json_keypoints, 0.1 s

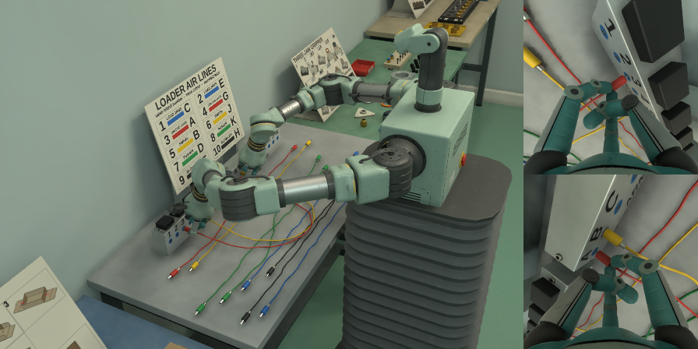R 624 -33 54, 36 -1 -93, -93 0 -36, 15, tips 0 27 100, 9 3 143, -8 3 143. L 622 279 54, 35 0 -94, 94 0 35, 13, tips 0 -27 101, 8 -2 143, -8 -2 143. Base. Camera -312 1406 1160, 43 -72 -54, -87 -49 -5
{"right": {"points": [580.4, -31.9, 165.5, 640.1, -32.6, 59.9, 607.4, -32.6, 47.3], "thumb": [0.0, 27.5, 100.4], "index": [9.4, 3.3, 143.4], "middle": [-8.3, 3.4, 143.0]}, "left": {"points": [579.7, 279.4, 166.3, 637.5, 279.5, 59.8, 606.5, 279.4, 48.1], "thumb": [0.0, -27.4, 100.5], "index": [7.6, -2.3, 142.9], "middle": [-8.0, -2.4, 143.0]}, "base": [0.0, 0.0, 0.000]}

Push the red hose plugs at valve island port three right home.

{"right": {"points": [594.8, -32.4, 170.3, 655.3, -33.1, 65.2, 622.1, -33.1, 52.1], "index": [-8.8, -3.0, 131.8], "middle": [10.3, -1.5, 131.0]}, "left": {"points": [595.1, 279.5, 170.7, 655.4, 279.5, 65.4, 621.2, 279.5, 52.2], "thumb": [0.0, -27.5, 100.5], "index": [-10.3, 3.4, 130.6], "middle": [9.9, 4.3, 130.4]}, "base": [-0.3, 0.0, 0.000]}
